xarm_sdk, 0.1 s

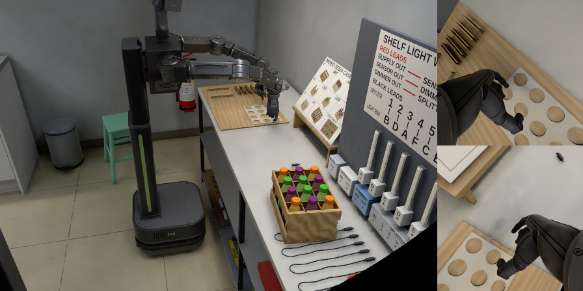R 615 -122 878, 5 60 -80, -7 -79 -60, 40, tips 12 3 98, 13 76 99, 5 36 62, -8 33 56, -18 33 50. L 633 93 878, -5 -60 -80, -6 -80 60, 40, tips 13 -3 97, 13 -75 99, 5 -37 62, -8 -34 56, -18 -33 50. Base. Camera -23 -1862 1806, 16 84 -52, 98 -19 -1
right.set_servo_cartesian([614.9, -122.1, 878.0, -142.9, 0.2, -4.7])
right.set_gripper_position(423)
right.move_thumb(12.5, 3.2, 97.7)
right.move_index(12.6, 75.7, 98.5)
right.move_middle(5.4, 36.2, 62.3)
right.move_ring(-8.4, 33.4, 55.6)
right.move_little(-17.8, 32.9, 50.2)
left.set_servo_cartesian([632.7, 93.5, 877.6, 143.0, 0.2, -4.6])
left.set_gripper_position(426)
left.move_thumb(12.5, -3.0, 97.2)
left.move_index(12.6, -75.3, 98.6)
left.move_middle(5.2, -36.7, 62.4)
left.move_ring(-8.4, -33.7, 55.6)
left.move_little(-18.1, -32.9, 50.5)
base.move(0.0, 0.0, 0.0)

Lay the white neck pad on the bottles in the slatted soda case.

right.set_servo_cartesian([610.8, -122.4, 881.4, -142.8, -0.1, -4.7])
right.set_gripper_position(422)
right.move_thumb(12.0, 3.4, 96.8)
right.move_index(12.3, 75.2, 98.1)
right.move_middle(5.4, 36.2, 62.4)
right.move_ring(-8.5, 33.5, 56.1)
right.move_little(-17.2, 32.9, 50.3)
left.set_servo_cartesian([628.6, 92.9, 880.8, 143.0, -0.1, -4.6])
left.set_gripper_position(429)
left.move_thumb(12.5, -2.3, 97.7)
left.move_middle(6.0, -36.7, 62.6)
left.move_ring(-8.4, -33.9, 56.2)
left.move_little(-17.8, -33.0, 50.9)
base.move(-0.1, -0.2, 0.1)
